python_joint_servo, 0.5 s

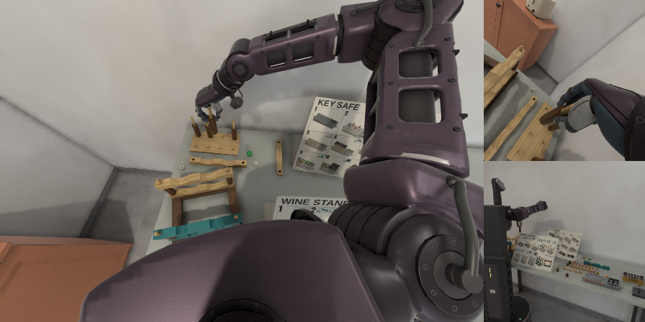R joints 106 35 -116 107 102 -34 -7, 474 -3 261, 2 0 -100, 31 95 0, 17, tips 12 24 104, 20 52 105, 4 53 105, -8 36 47, -18 35 43. Torso joints 727. Base. Camera 113 -16 647, 44 -10 -89, -23 -97 0
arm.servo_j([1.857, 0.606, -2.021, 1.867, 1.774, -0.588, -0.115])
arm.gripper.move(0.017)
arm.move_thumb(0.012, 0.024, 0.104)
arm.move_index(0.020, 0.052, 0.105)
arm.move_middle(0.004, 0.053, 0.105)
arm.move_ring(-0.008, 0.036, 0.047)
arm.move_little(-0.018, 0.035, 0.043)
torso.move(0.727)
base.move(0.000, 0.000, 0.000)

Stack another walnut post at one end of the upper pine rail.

arm.servo_j([1.928, 0.724, -1.870, 2.100, 2.034, -0.792, -0.459])
arm.gripper.move(0.002)
arm.move_thumb(0.014, 0.042, 0.098)
arm.move_index(0.018, 0.043, 0.102)
arm.move_middle(0.004, 0.044, 0.101)
arm.move_ring(-0.008, 0.035, 0.047)
arm.move_little(-0.018, 0.035, 0.042)
